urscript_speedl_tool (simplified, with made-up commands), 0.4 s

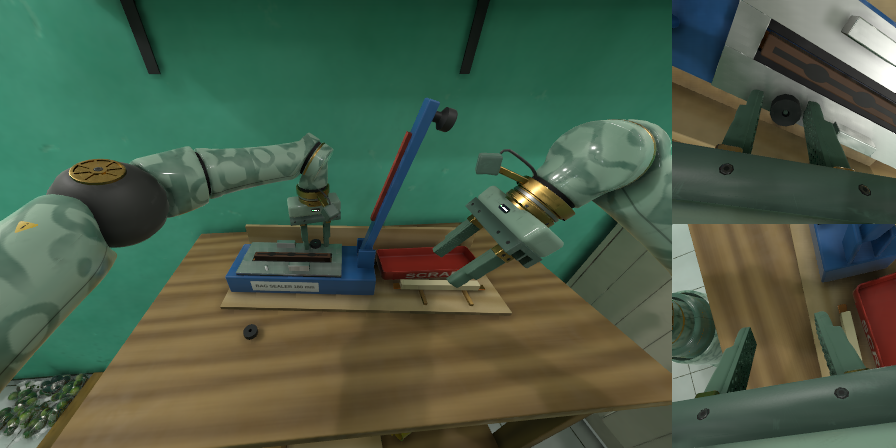R 179 250 258, -58 81 3, 4 -1 100, 55. L -49 347 430, 0 100 0, -97 0 -24, 38. Base. Head 1 34. Camera 434, 0 56 83, 100 0 0

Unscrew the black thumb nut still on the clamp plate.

right: speedl(in_tool([0.000, 0.000, 0.000, 0.00, 0.00, 0.00]), a=5)
right: rq_move(127)
left: speedl(in_tool([0.001, 0.002, -0.001, 0.00, 0.00, 0.00]), a=5)
left: rq_move(255)
set_base([0.000, 0.000, 0.000])
set_head([0.00, 0.00])
